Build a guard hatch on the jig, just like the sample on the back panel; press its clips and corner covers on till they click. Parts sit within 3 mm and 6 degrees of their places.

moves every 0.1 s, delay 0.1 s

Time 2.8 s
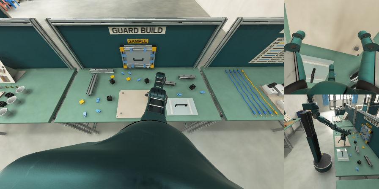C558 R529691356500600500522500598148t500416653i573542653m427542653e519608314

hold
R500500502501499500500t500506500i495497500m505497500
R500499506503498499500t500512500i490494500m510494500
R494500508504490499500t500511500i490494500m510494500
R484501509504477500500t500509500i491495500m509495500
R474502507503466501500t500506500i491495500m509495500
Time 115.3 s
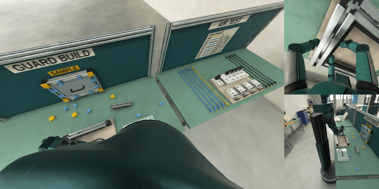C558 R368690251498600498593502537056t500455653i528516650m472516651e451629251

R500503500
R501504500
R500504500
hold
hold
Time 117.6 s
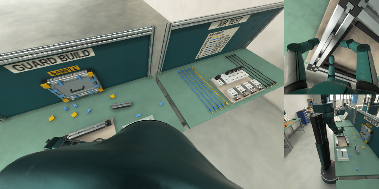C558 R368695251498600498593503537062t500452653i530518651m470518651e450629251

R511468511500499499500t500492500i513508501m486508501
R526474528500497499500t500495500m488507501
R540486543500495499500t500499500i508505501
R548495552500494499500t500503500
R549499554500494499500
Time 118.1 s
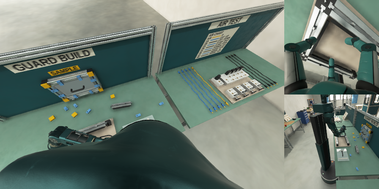C558 R383684268498600499590503543086t500447652i544525652m457525652e463636257

R548501553500494499500
R547501552501494499500
R548501552501494499500
R548501553501494499500
R548502553500494498500
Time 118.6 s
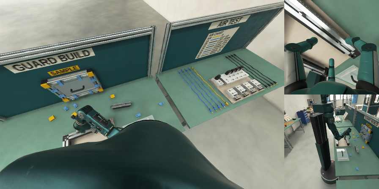C558 R408684296498600500585502552085t500449653i544525652m456525652e476639266

R548502553500494498500
R548502554500494499500
R548503553500494499500
R548503553500494499500
R547505552501494499500
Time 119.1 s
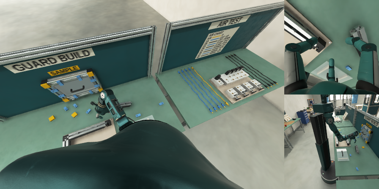C558 R433686324499600499579501561085t500449653i544525652m456525652e482636279

R544507549501495499500
R538509543500496499500
R526510529500497499500
R514510515
R505506505
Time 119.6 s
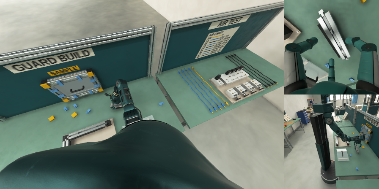C558 R450690343500600499574501567085t500449653i544525652m456525652e485630293

hold
hold
R500512500
R500523501501501500500
R500524500
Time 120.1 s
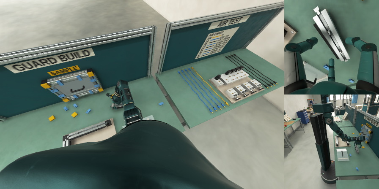C558 R451696344500600500575500566085t500449653i544525652m456525652e485629294

R500519500500501500500
R500510500
hold
R500500500
hold
Rt500503500i497499500m502499500
Rt500508500i493496500m507496500
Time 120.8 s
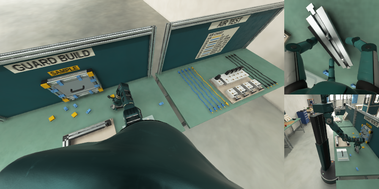C558 R451701344500600500575500566085t500449653i544525652m456525652e485628294

Rt500512500i489494500m510494500
Rt500512500i490494500m510494500
Rt500502500i498499500m502499500
Rt500505498i490494498m508495498
Rt500511496i481489494m516491495
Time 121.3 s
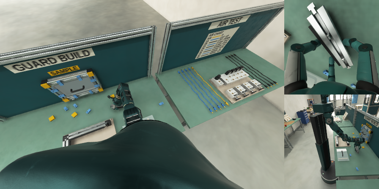C558 R451701344500600500575500566067t500459653i537521652m465520652e485629295

Rt500514496i479488493m519490494
R500499500t500516496i474485492m520489494
R500493500i476486492m518490494
R500484499500501500500
R500469498500506500500
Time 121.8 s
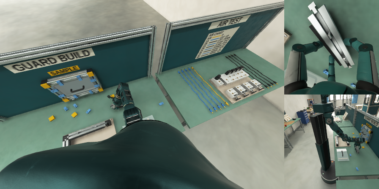C558 R451698343500600500576500565056t500468651i539522653m473516651e486629293

R500456494500513500500
R501457489500523500500
R501466484500532500500
R501478482500536500500
R500487483500537500500
